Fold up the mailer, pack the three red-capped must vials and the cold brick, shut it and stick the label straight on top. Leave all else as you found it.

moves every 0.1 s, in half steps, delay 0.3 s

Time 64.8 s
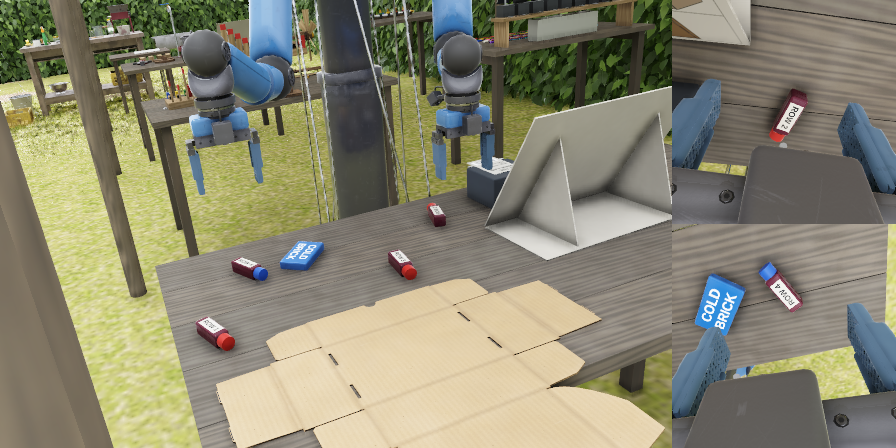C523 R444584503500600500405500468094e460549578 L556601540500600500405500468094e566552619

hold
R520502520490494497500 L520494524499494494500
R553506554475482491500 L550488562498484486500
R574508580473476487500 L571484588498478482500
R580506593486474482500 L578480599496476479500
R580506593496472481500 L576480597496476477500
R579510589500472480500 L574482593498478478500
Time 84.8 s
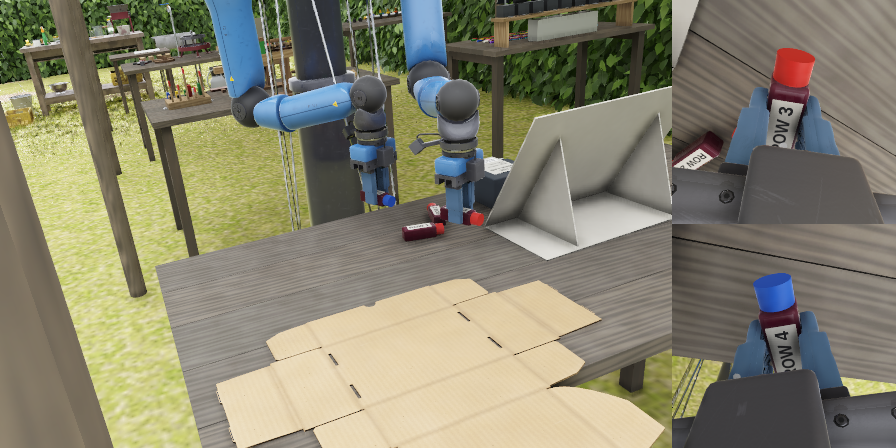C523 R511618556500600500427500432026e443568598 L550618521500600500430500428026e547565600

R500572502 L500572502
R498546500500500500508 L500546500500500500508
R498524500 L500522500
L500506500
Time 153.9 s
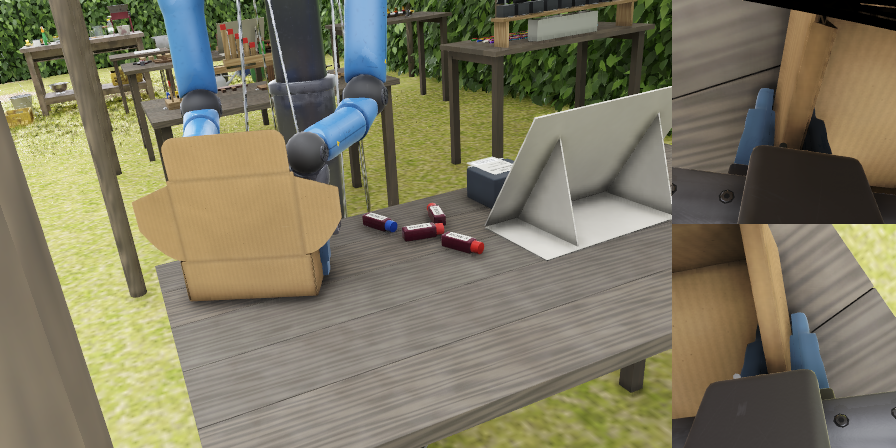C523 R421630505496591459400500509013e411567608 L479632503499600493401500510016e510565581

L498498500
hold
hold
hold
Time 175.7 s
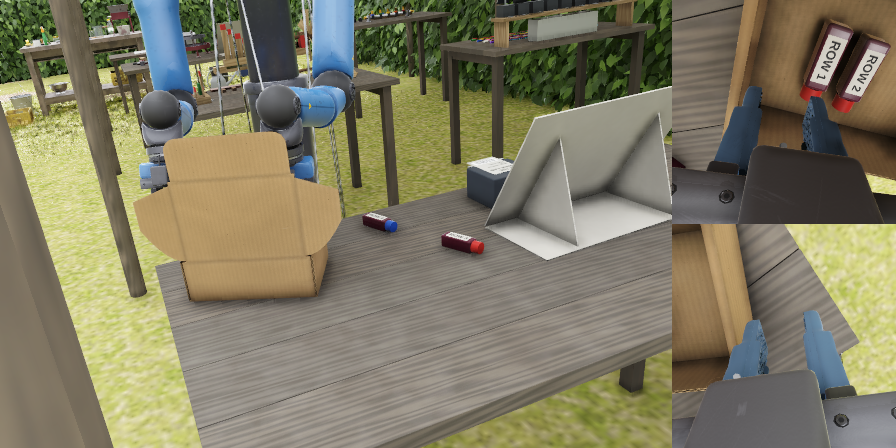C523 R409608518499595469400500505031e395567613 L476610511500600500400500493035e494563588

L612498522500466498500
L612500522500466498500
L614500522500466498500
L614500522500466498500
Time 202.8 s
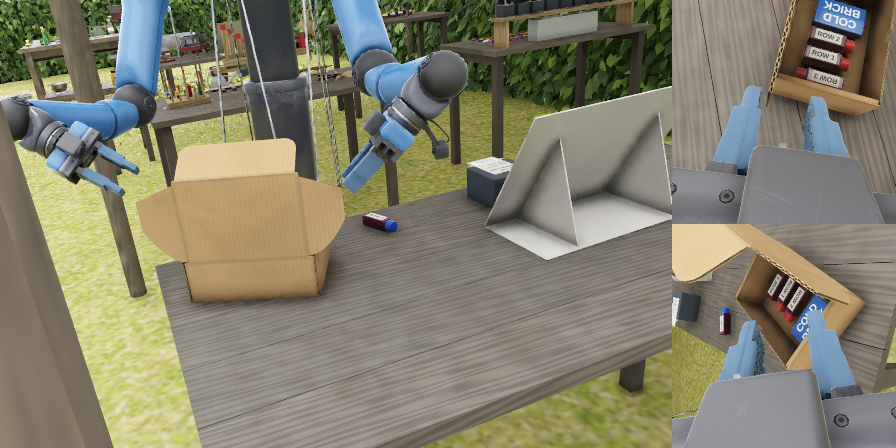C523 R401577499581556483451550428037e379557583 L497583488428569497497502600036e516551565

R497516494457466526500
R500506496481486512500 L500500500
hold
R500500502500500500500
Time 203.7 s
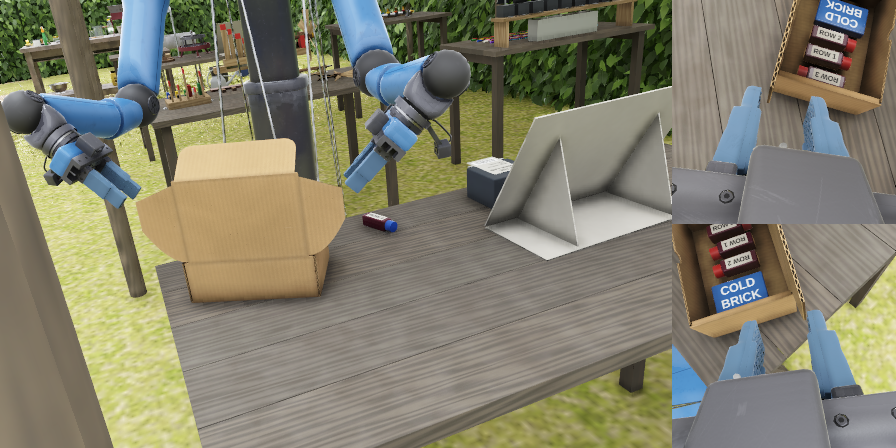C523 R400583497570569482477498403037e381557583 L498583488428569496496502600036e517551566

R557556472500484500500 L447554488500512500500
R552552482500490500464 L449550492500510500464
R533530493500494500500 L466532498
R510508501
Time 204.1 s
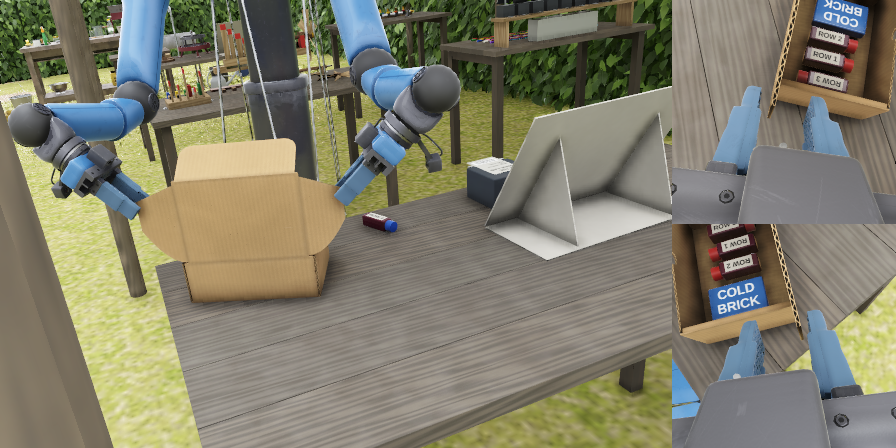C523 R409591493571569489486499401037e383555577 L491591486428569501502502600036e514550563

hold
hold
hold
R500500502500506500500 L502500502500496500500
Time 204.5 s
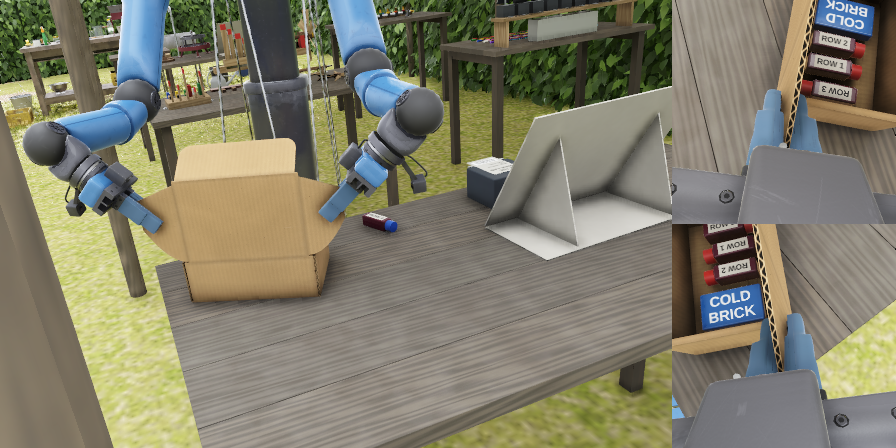C523 R413595492572569491488499401007e385554576 L486595486428569502505502600007e512549562

R503500510500532500500 L501500510500470500500
R504500519500556500500 L498500520500442500500
R507498525500560500500 L495498526498440500500
R508498521500552500500 L494498521500448500500
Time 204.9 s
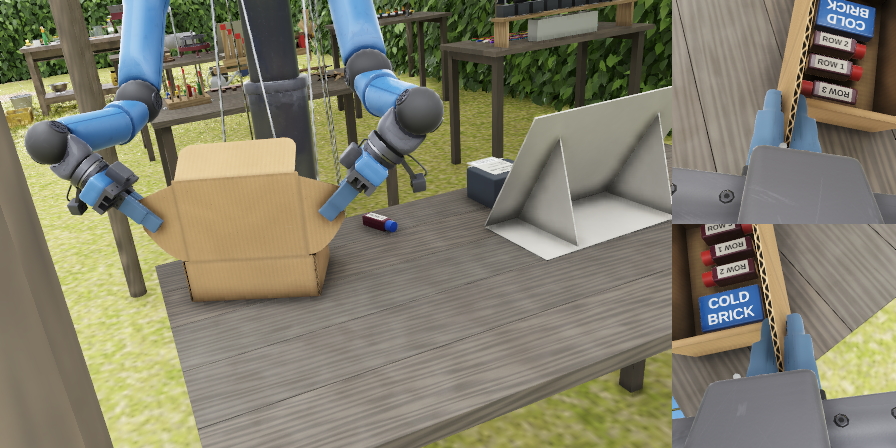C523 R413595492570569483478499402007e386557581 L487595486428569496496501600007e512553567

R508498515500548500500 L494498515500452500500
R509502509500546500500 L493502511500454500500
R511504507500544500500 L491504509500456500500
R513502509500544500500 L489502511498454502500
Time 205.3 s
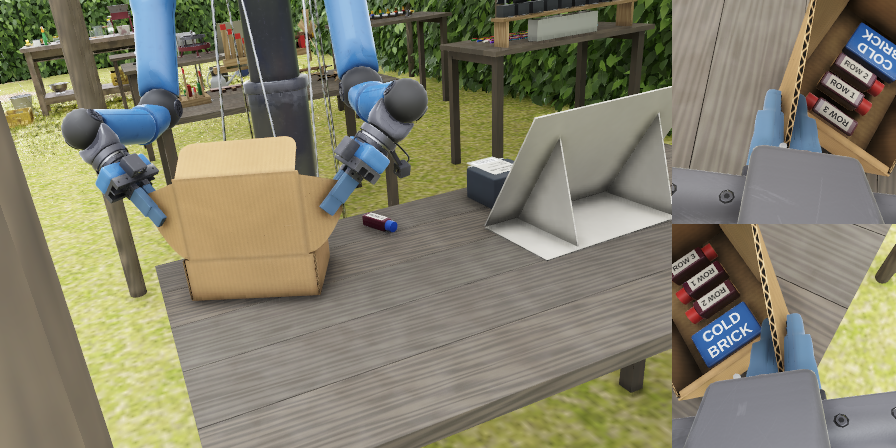C523 R415594497558569456441498419007e390565601 L486594491435569466455502589007e507563588

R513500513498546500500 L488500515498454502500
R515500514498546500500 L488500517498454502500
R517502512496550498500 L486502515496450502500
R519502510494556497500 L483502512494444503500
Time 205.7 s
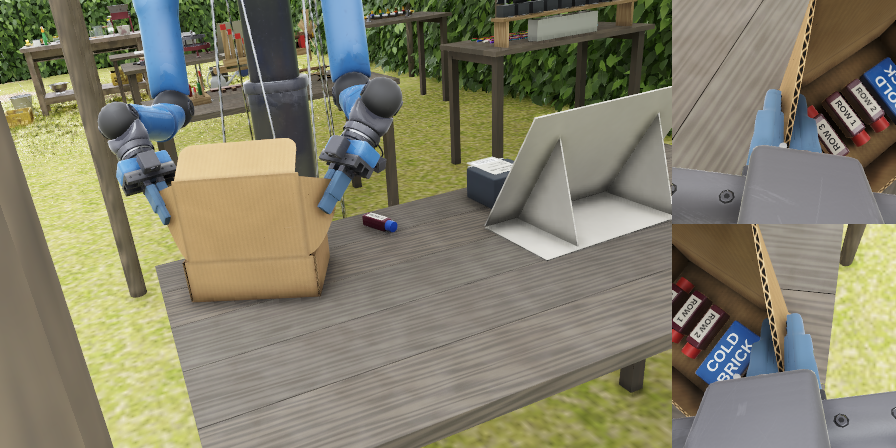C523 R417595499540568438417498445007e393567614 L484595493451568446427502568007e502567603

R519504510494558497500 L483504512494444503500
R519506510490554497500 L483506512489448505500
R517508510486548497500 L485508512485452506500
R517508510485544494500 L484508514485454508500
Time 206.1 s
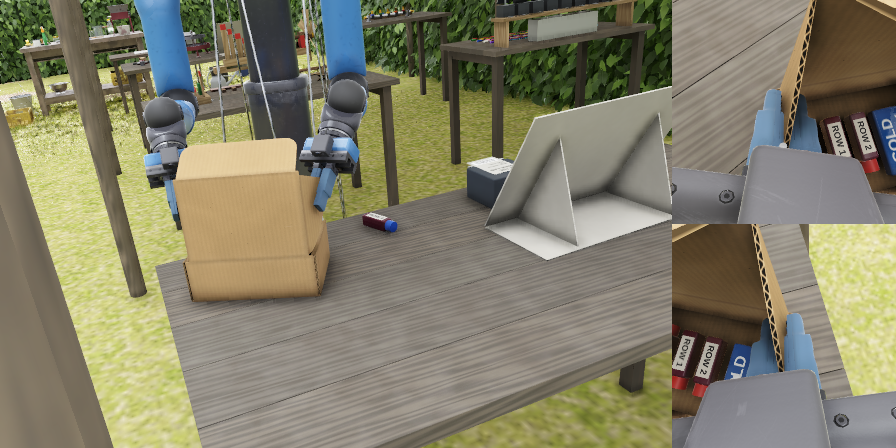C523 R421595501512565424401498483007e393568622 L480595496476565428406502533007e501568618

R511510511478532496500 L490512515479468508500
R506516515470518499500 L496516516471484507500
R504518519468510501500 L500518518467490505500
R502518518470506501500 L500516518469494505500
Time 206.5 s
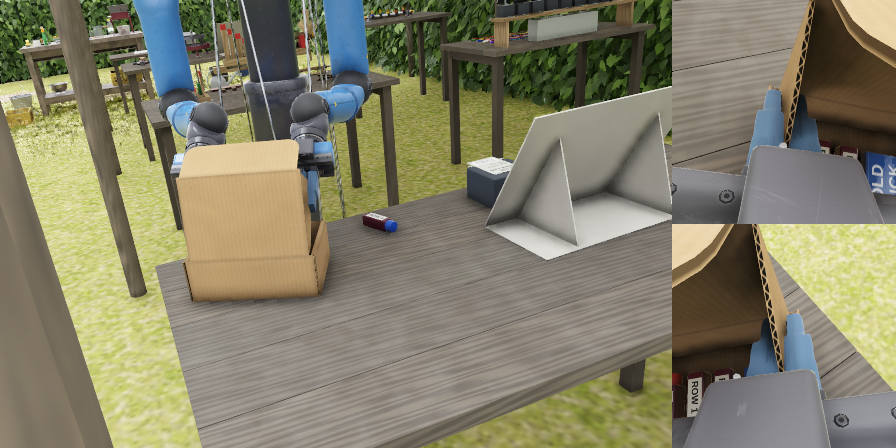C523 R424597503488553416401502516007e393568623 L477597499498553415400499501007e504567625

R500516514474502501500 L500516514474498503500
R499514510478500502500 L501514510478500502500
R499514508480498502500 L503514508478500500500
R499514508480498502500 L503514508478500500500
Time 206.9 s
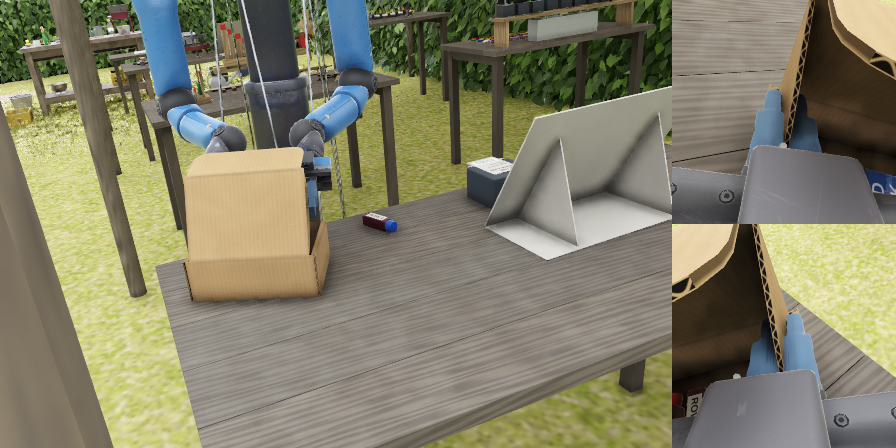C523 R425600507483532407402505519007e391567627 L477601503501532405400495498007e507566631

R499514510480500502514 L501514508480500502500
R501510506488500501500 L499510506488502501500
R502504502496500500500
R500500500 L500500500500500500500
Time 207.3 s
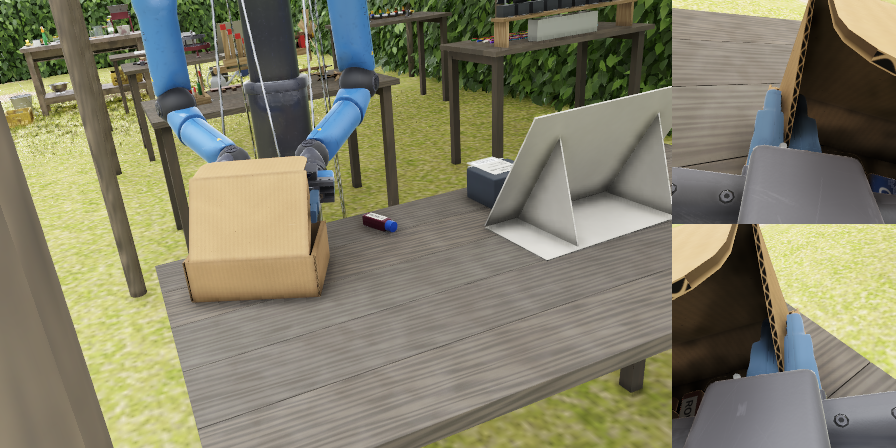C523 R425604509484516403402506517007e390567627 L478604505500516401400494499007e507566631

R498498500500500500504
R499496512502496504500
R499496530501490508500
R500492558501488508500
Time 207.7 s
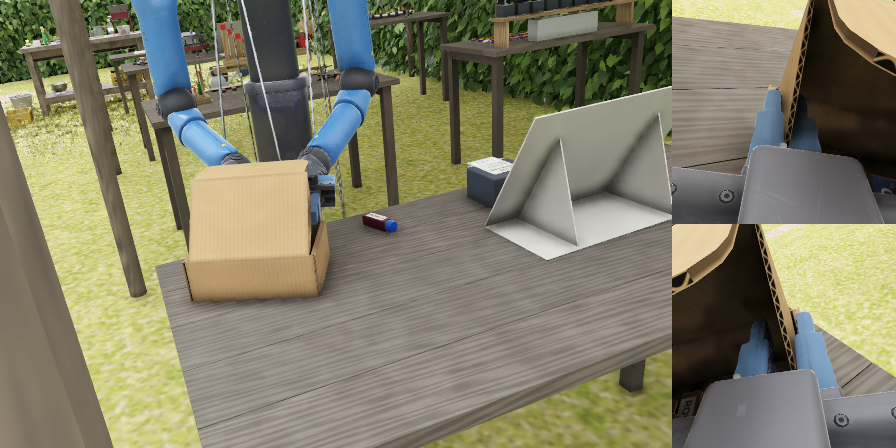C523 R425604509484514402402506517024e390567627 L477604505499514401400494500007e507566631

R501486583501490508540
R488472575508486519540
R471454549514480534538
R466444533518478542500
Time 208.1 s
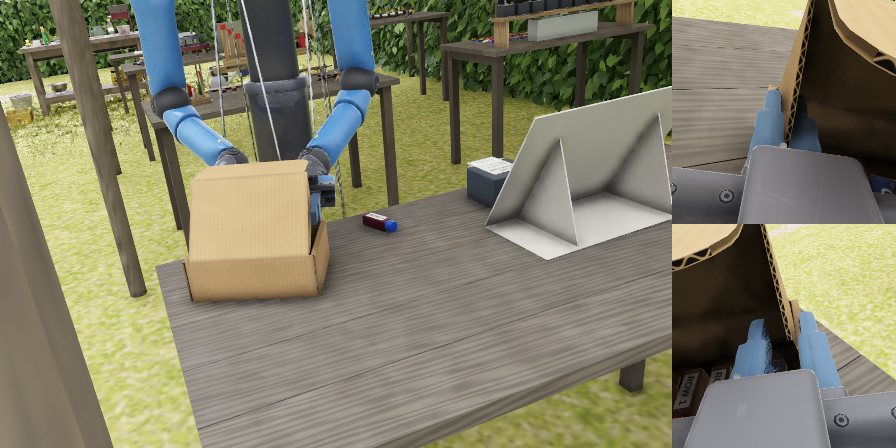C523 R425602521491514401400500509038e382566636 L477604505499514401400494500007e507566631

R479442524518478542500
R492444519518480542500
R500444514518480542500
R515440506518478542500
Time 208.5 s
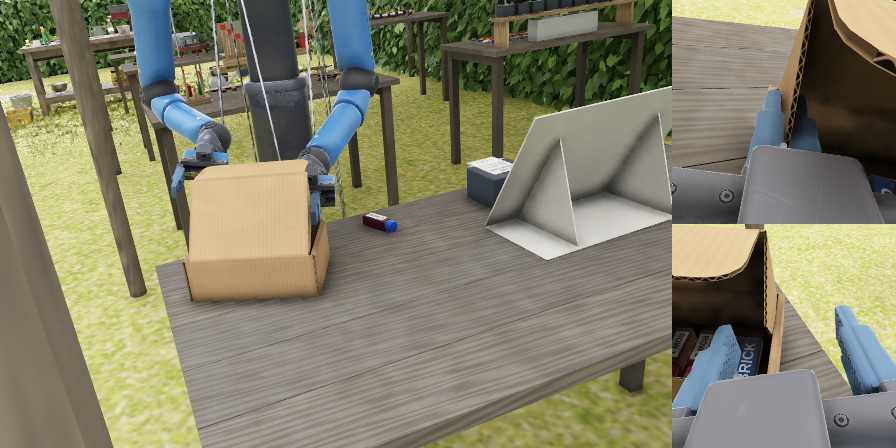C523 R419591530501526403404473492076e374561651 L477604505499514401400494500007e507566631

R528438501519476544500
R539438496521476549500
R550438487524472555500
R567452473528468559500
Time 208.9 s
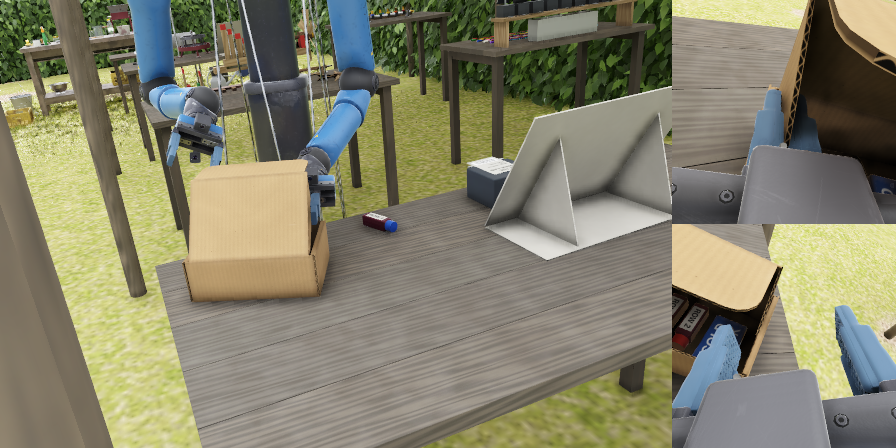C523 R422578532505540409420447472076e374561651 L477604505499514401400494500007e507566631

R583474457528468559500
R590490445528470559500
R593496442526470559500
R573514456521476549500
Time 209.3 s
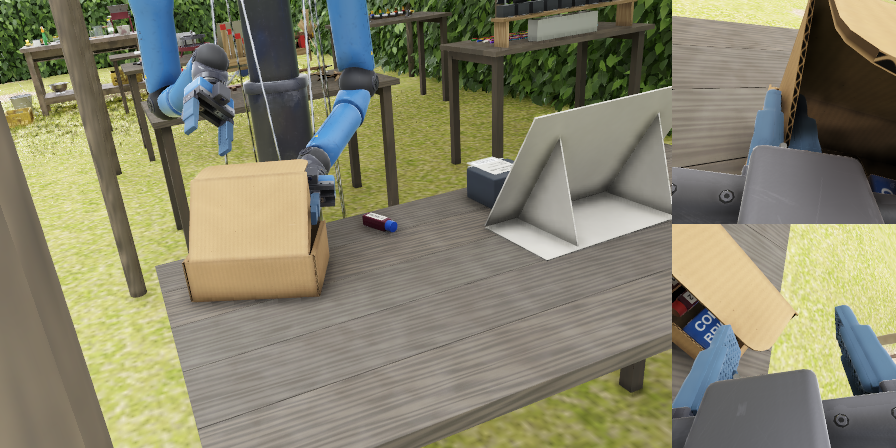C523 R436568527504559419457428446076e388567630 L477604505499514401400494500007e507566631

R541542476513486528500
R513548493505494511500
R500526500
hold
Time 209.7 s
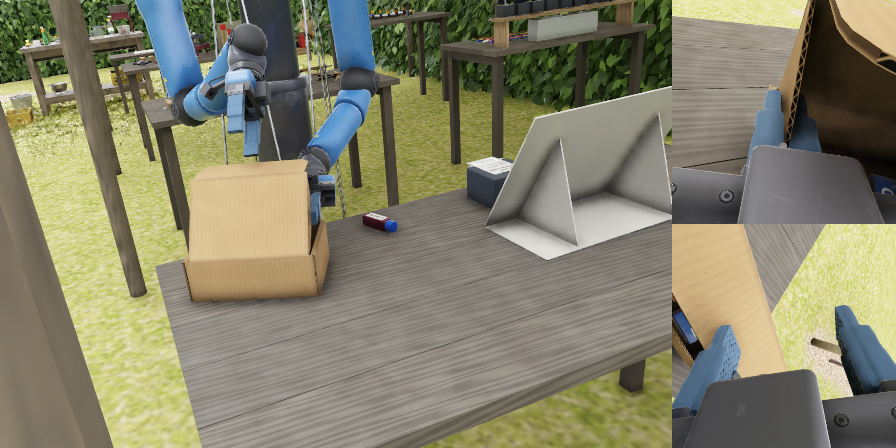C523 R452572517494571429493429430076e406566610 L478604505499514401400494501007e507566631

hold
hold
L500500500500500500514
hold
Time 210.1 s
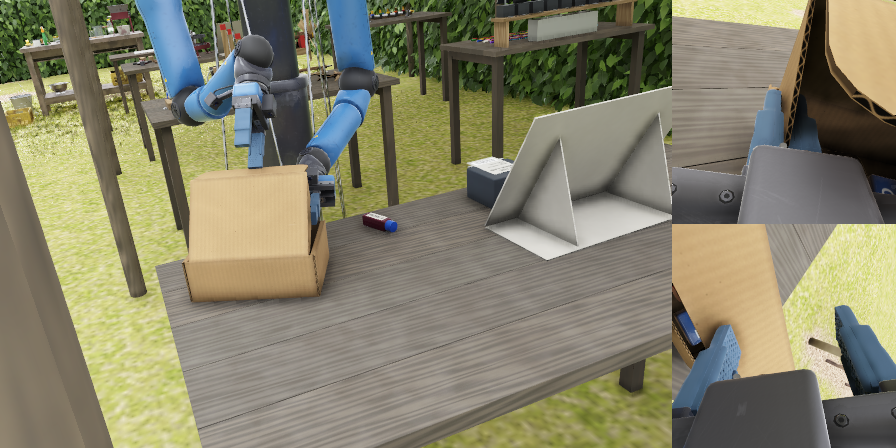C523 R452575517494571429494429430076e405566611 L477604505499514401400494500007e507566631

hold
hold
hold
L500500500
L501500508500504498503
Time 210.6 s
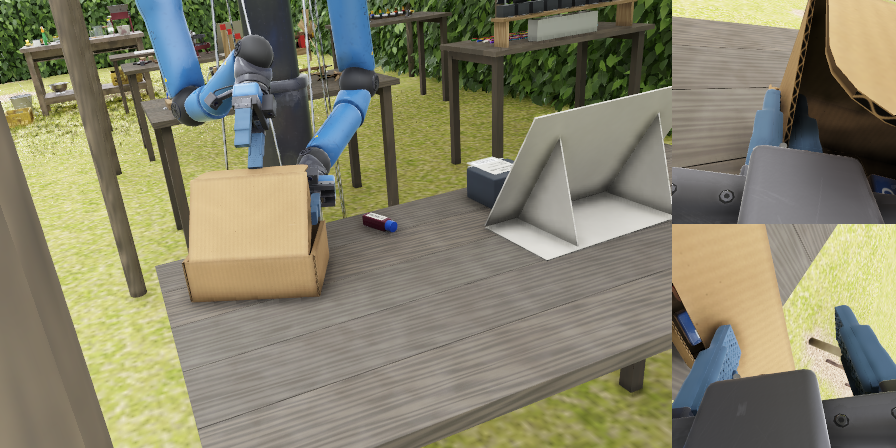C523 R452575517494571429494429430076e405566611 L477604505499514401400494500021e507566631

L506498523501510494500
L509492547499510492500
L512486576499508492500
L512490574503506494492
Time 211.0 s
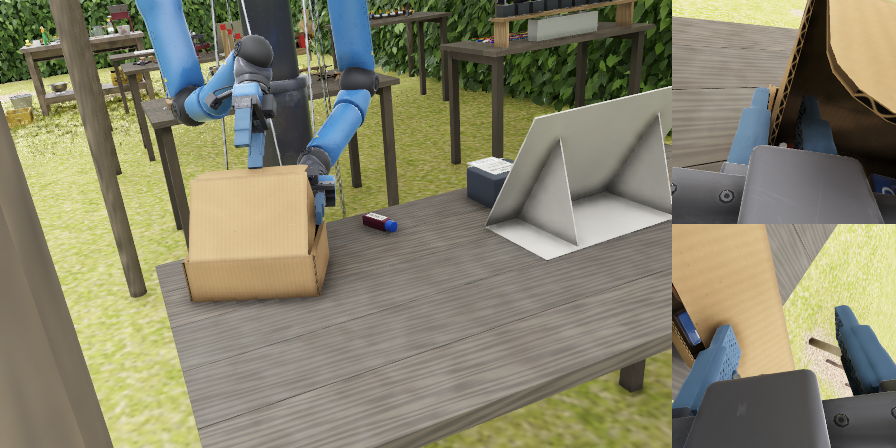C523 R452575517494571429494429430076e405566611 L478604506497514401400495503024e508565634

L510496539510504497500
L507500511516500498500
L506500501518500498500
L506502501518500498500
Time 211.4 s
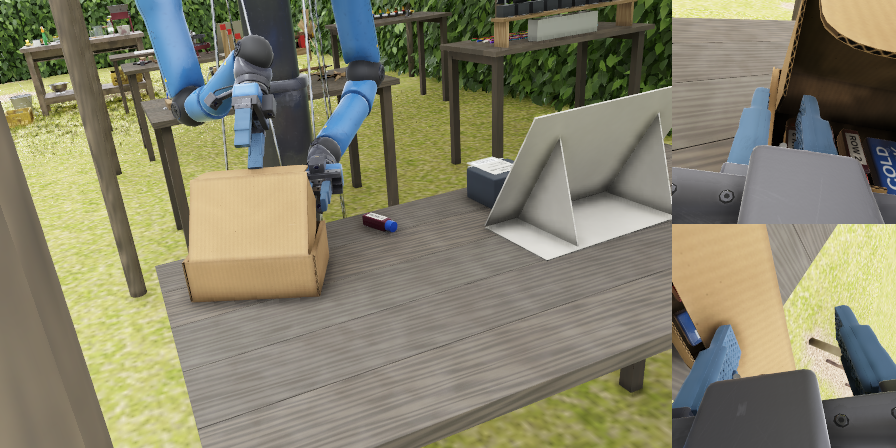C523 R452575517494570429494429430076e405566611 L480603520492516402400500508023e513561646

L510502501518500500484
L514502502518500500500
L518502498516500500500
L521502496516500500500
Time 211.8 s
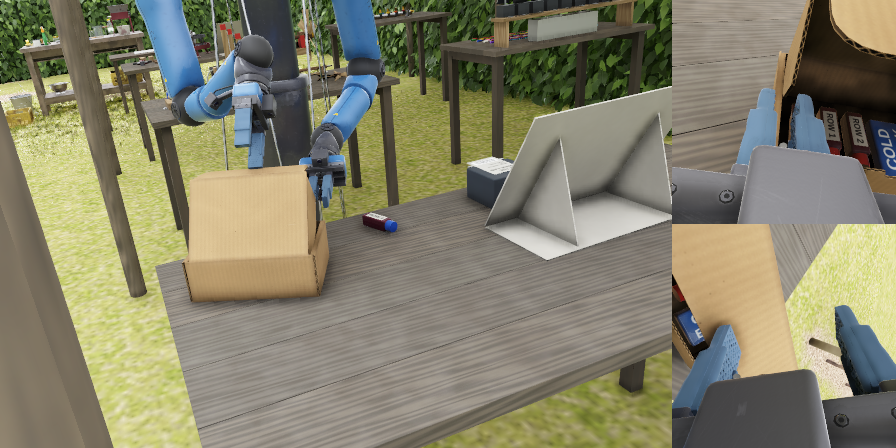C523 R452575517494571429494429430076e405566611 L482603520492530405400500508009e512561648

L521502496516500500500
L521502492518502500500
L526504485520506502500
L527504477520508504500
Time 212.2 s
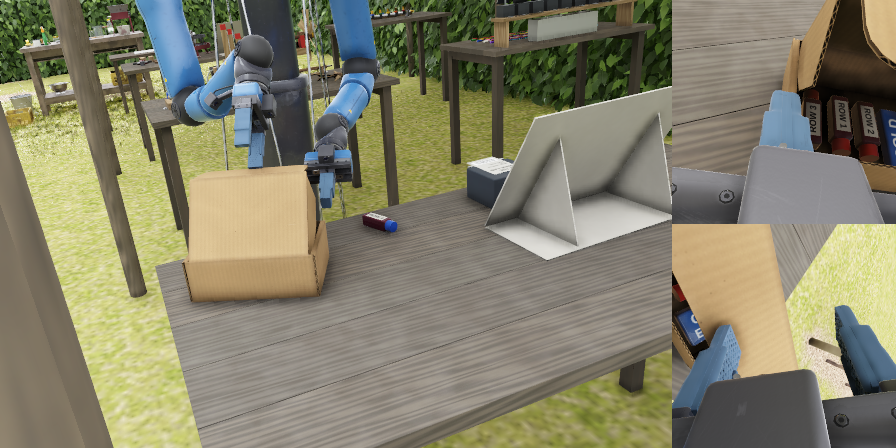C523 R452575517494571429494429430076e405566611 L486603520492541409400499508000e508561649

L527502475520510504500
L527502475520512504500
L523502470520518500500
L509504455521536490500
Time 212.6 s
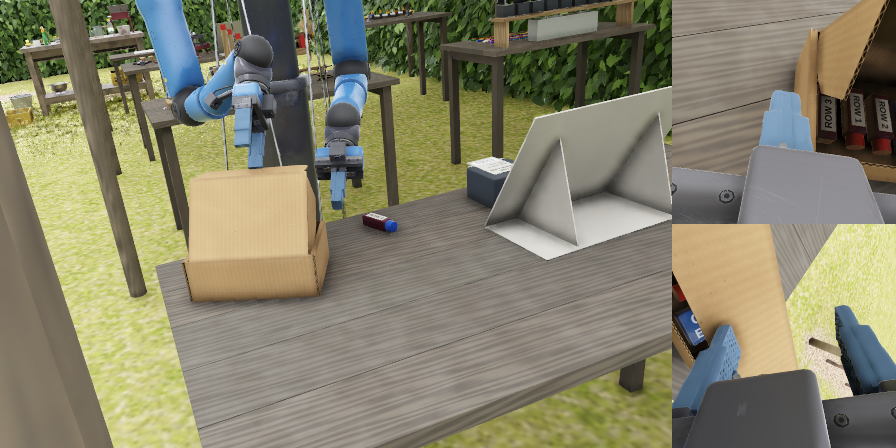C523 R452575517494571429494429430076e405566611 L492604516488554416401496512000e501563643

L496506439518552482500
L491506435516560480500
L489506436516562478500
L491506439518562478500
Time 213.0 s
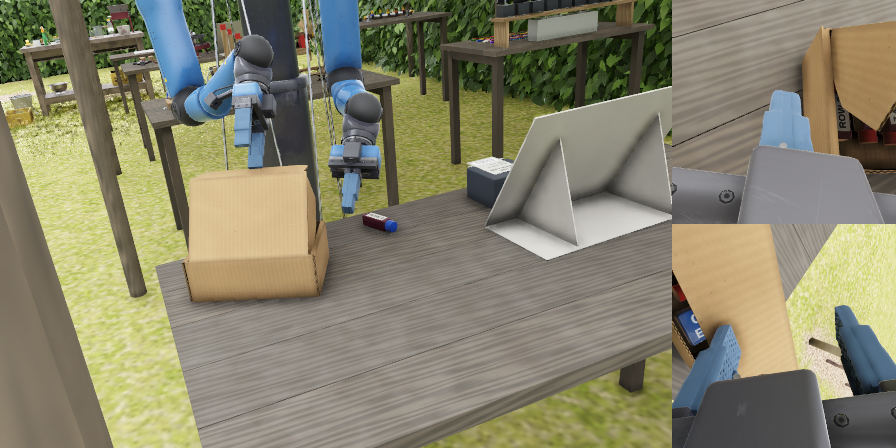C523 R452575517494570429494429430076e405566611 L495604508474566430405496532000e499567625

R500506502502500500500 L492506441518560478500
R501522508504500498500 L494504441516560480500
R500538514508500499500 L492506443516560480500
R500542516510500499500 L482508448516562482500
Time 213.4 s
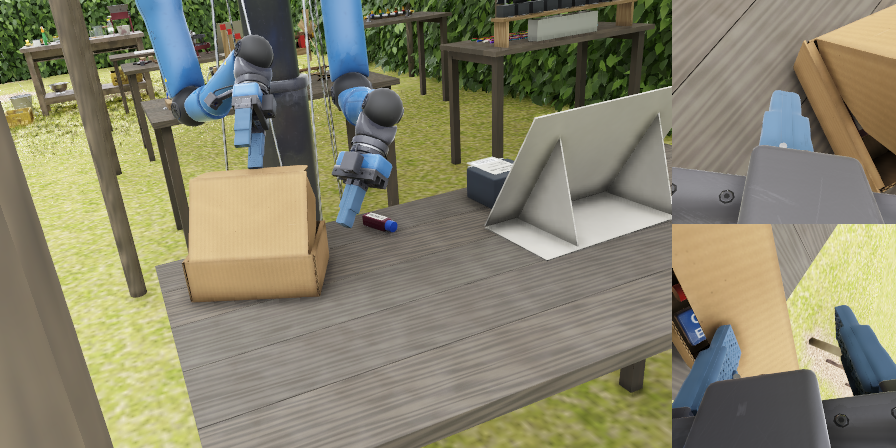C523 R452575517494571430494429430076e405566611 L493606494458579455430503571000e504565595

R500542514510500499500 L462514458516560486500
R499540508510500499500 L432526479515556492500
R500534502510500499500 L408534494512550497500
R498520500508500499500 L405534506510540499500
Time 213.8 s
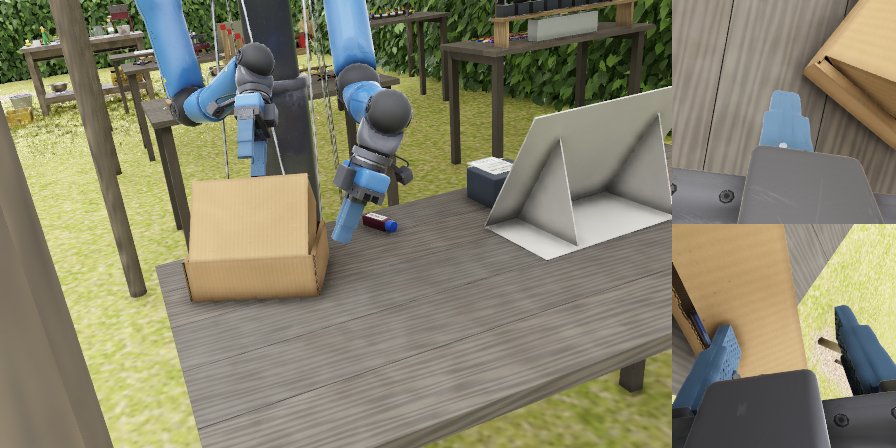C523 R452583520495575434493434425076e403566613 L490608481456589486470500595000e506553566

L408532512508532501500
L416528517506524501500
L427520520504512500500
R500506496502500500500 L450512519502504500500
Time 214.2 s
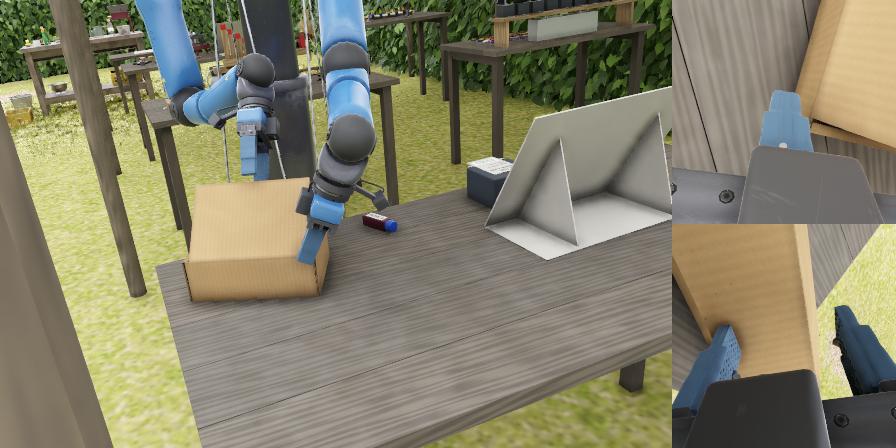C523 R452589520495579439493439421076e403566612 L471615480457590510505492600000e497540551

R501520490510500499500 L477504510
R500530482518500500500 L494500501
R499532476522500498500
R499532474528500497500 L502502498
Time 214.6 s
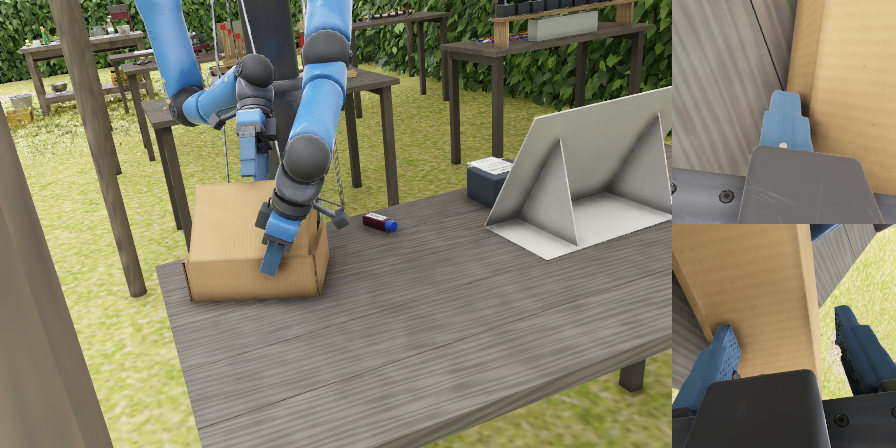C523 R452590520495580440493440420076e404566611 L457619484458589516514489598000e492537549

R499532472534500498500
R498534478537500496500
R499540490535500496500
R500540500522500498500
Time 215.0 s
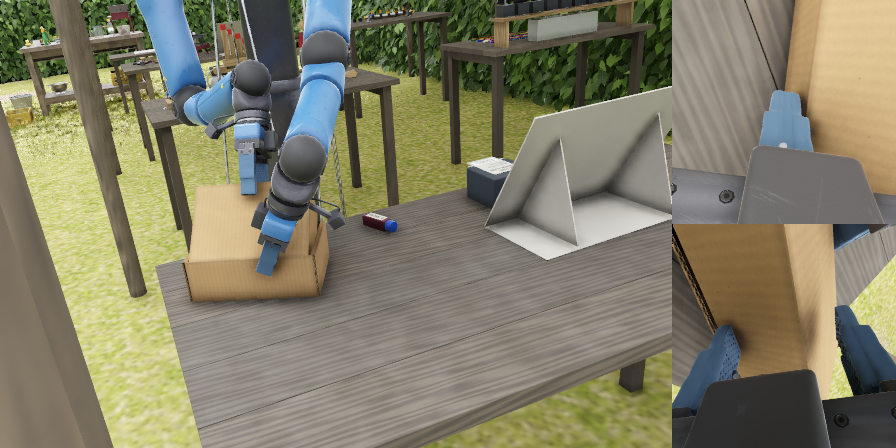C523 R452597515496590457492457410076e409563600 L457619484458589516513489598000e492537549

R499536508502500500500
R500534516492500501515
R500530520498500500500
R500522518510500499500
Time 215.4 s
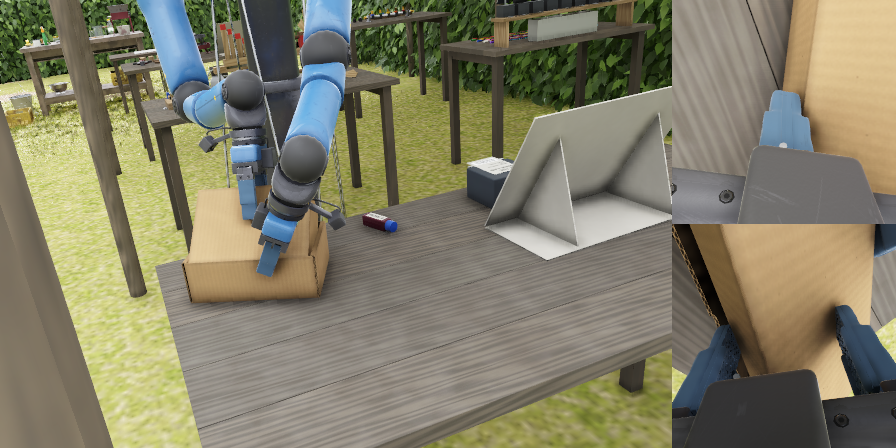C523 R452604513498597477491476403077e411561595 L457619484458589516513489598000e492537549

R500520518516500500500
R500520516518500498500
R501520510520500498500
R501522508520500498500
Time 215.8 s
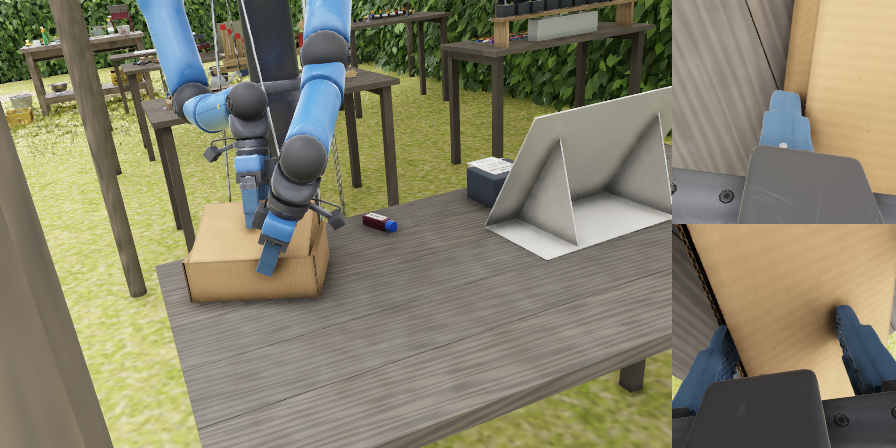C523 R452609516498597477492477403083e410562596 L457619484458589516513489598000e492537549

R500522504518500498500
R500520502512500499500
hold
hold
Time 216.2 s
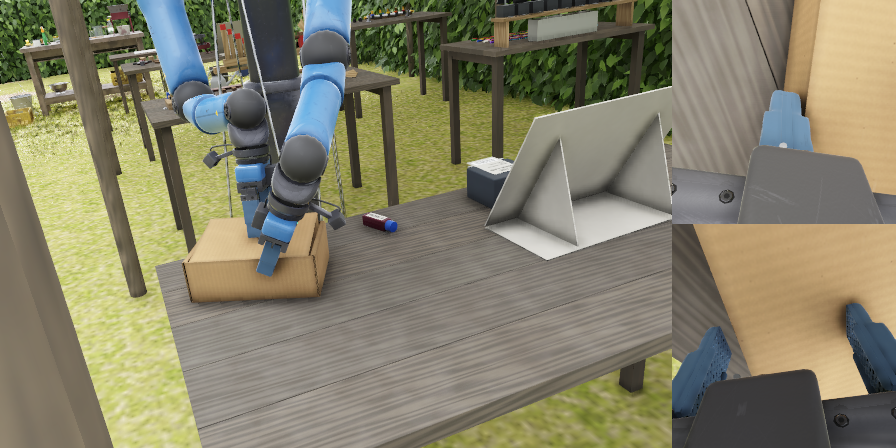C523 R452613518500600491491491401093e412560592 L457619484458589516513489598000e492537549

hold
hold
hold
R500468502 L499470488
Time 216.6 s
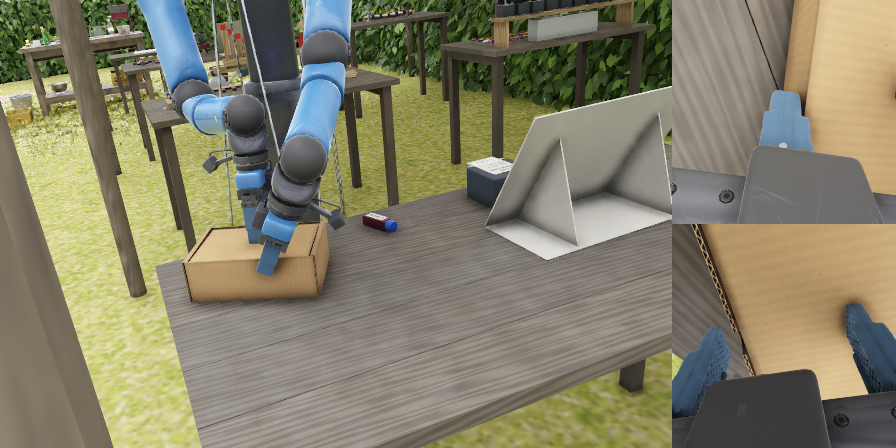C523 R452615518500600494491494401092e412559591 L457619484458589516513489598000e492537549

R500436502 L499440476
R500446500 L498426480
R500480502502500500500 L499428492
L500454500
L500484502
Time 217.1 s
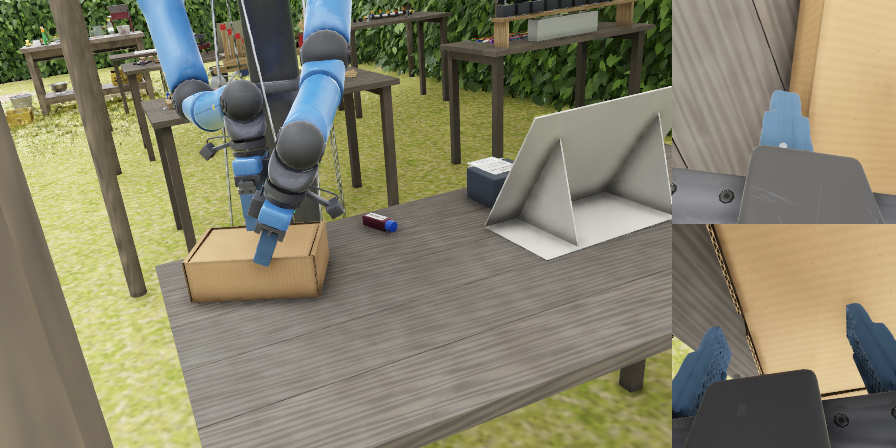C523 R452606518500600494491494401092e412559590 L457608480458589515513489599000e492537548

hold
hold
hold
hold
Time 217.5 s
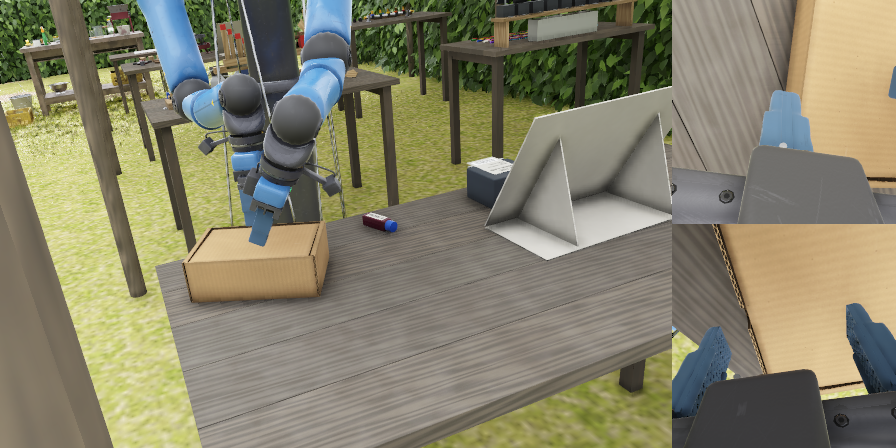C523 R452605519500600495491495401092e413559590 L457602480458589516513489599000e492538550

B499499504
B497494516
B493488532
B490482547
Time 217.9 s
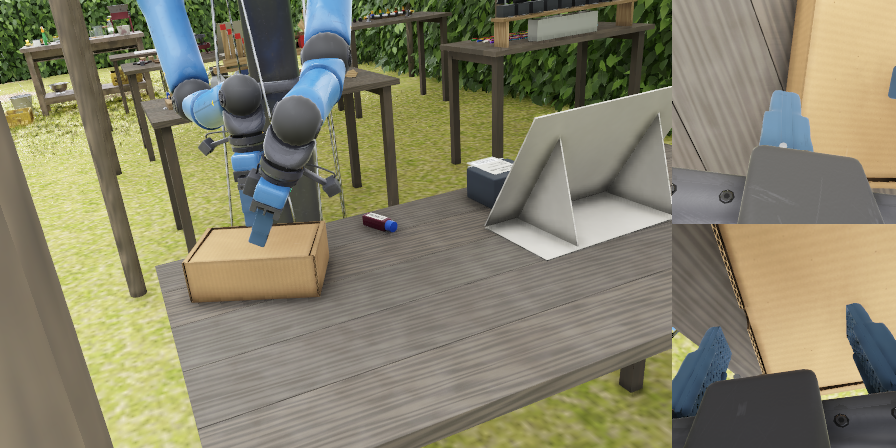C523 R452606519500600495492495400092e413559590 L457602480458589516513489599000e492538550

B488478558
B487475564
B487474566
B488475564
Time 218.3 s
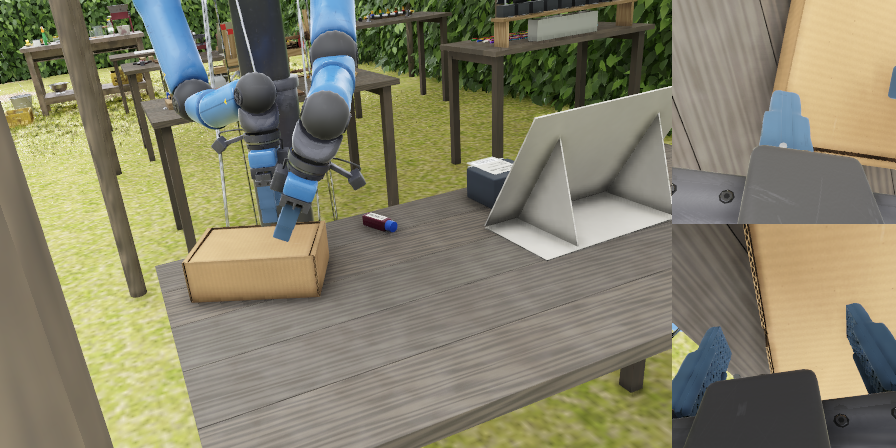C523 R462606524500600495505495400092e413559590 L471603487456589510500489599000e497538560

B490479557
B492484546
B494489531
B497495514
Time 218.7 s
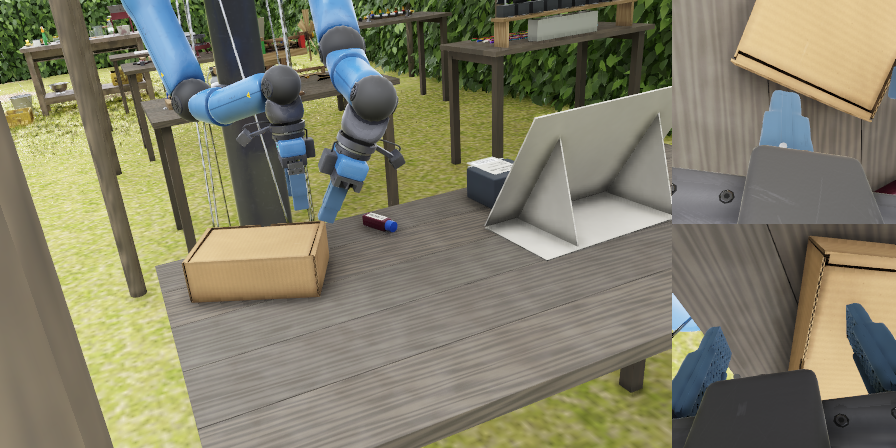C523 R473605535501600495524495403092e412559590 L489602500455589501481489598000e500538577

hold
hold
hold
hold
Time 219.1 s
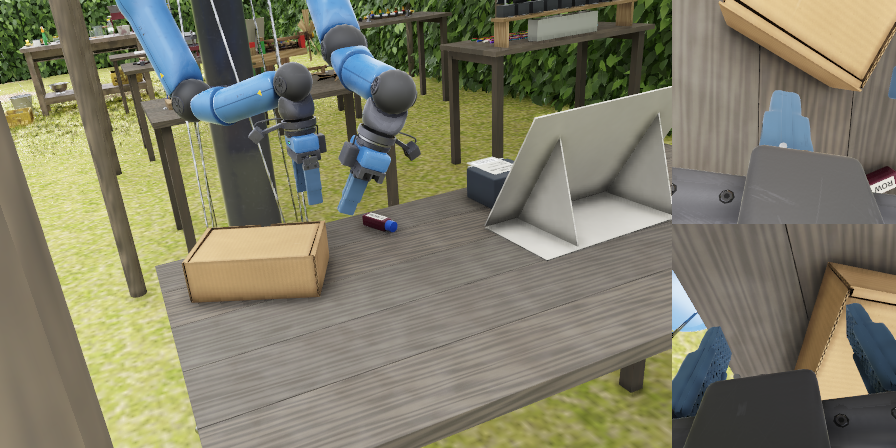C523 R476605538502600495530495405092e412559589 L494602505455589499475489596000e501538582

hold
hold
L526498539506478515530
L552498576513454528500
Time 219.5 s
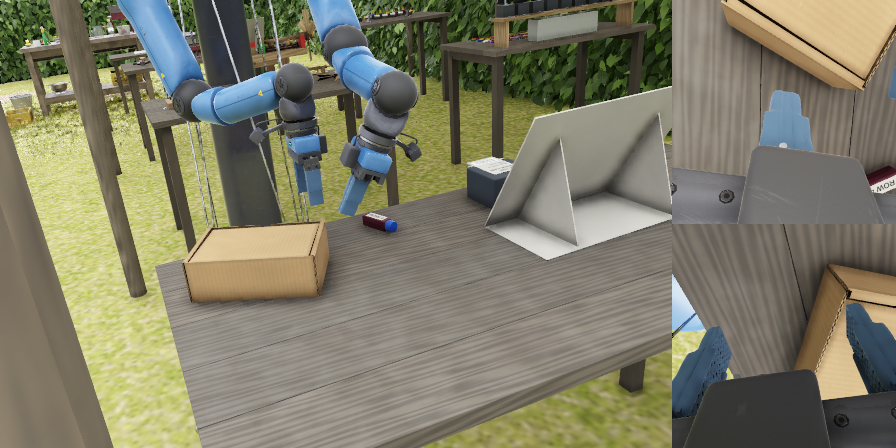C523 R476606538502600495529495405092e413559589 L495603504455589499475489596000e501538582

L564498593516446534500
L564496593516446536500
L563496591516444536500
L563496591516444534500
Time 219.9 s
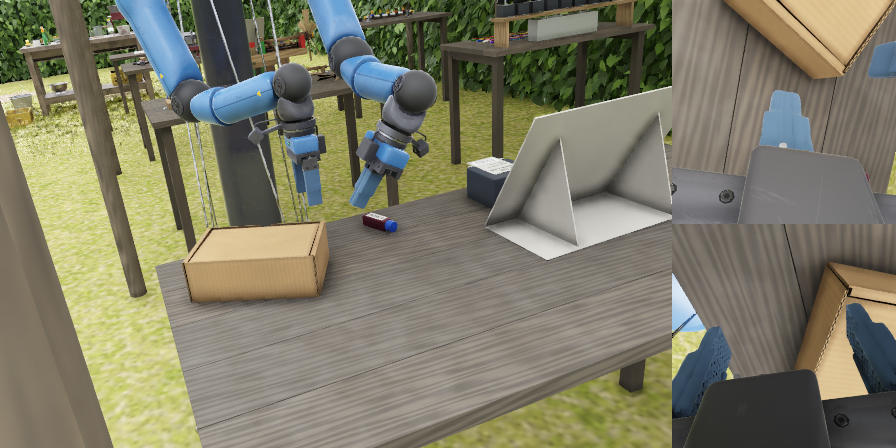C523 R476606538502600495529495405092e412559589 L503602517443581492454476585006e506549596

L563496589516446534500
L565496587516446534500
L567496588516446534500
L569496588514446534500
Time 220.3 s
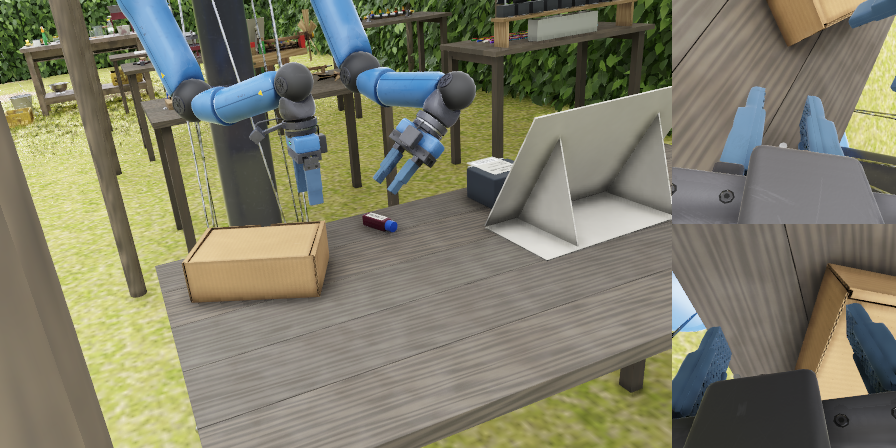C523 R476605538502600495529495405092e413559589 L517601537431567473433452556030e509558615

L569496588514448534500
L569498586516448534500
L569498584516446534500
L571498586516446534500
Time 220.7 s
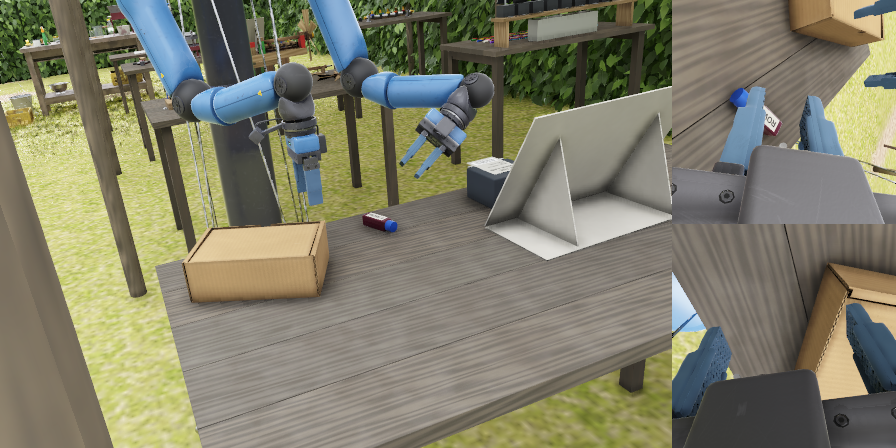C523 R476605538502600495529495405092e412559589 L533600556431553451432430521030e508563630

L571500586516448534500
L573500586516446534500
L575502589516446534500
L575500589517446532500
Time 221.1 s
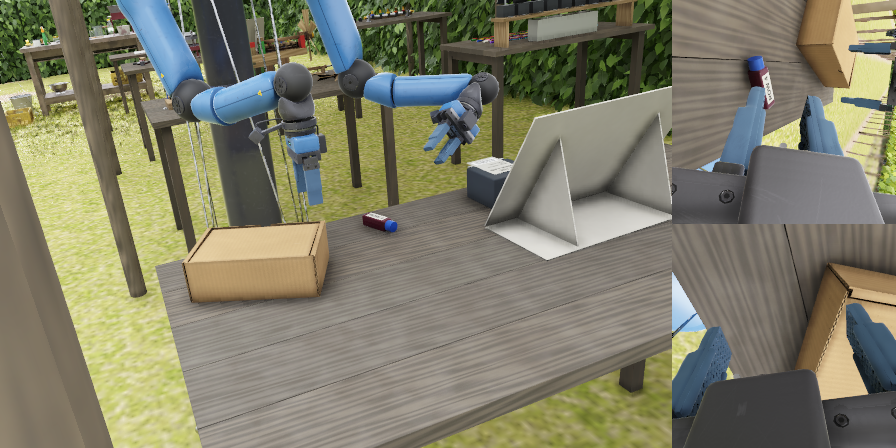C523 R476605538502600495529495405092e412559589 L548600575443543430451414487030e506565640

L577500589517446532500
L577502589517446532500
L577504591516448534500
L573504586515450532500
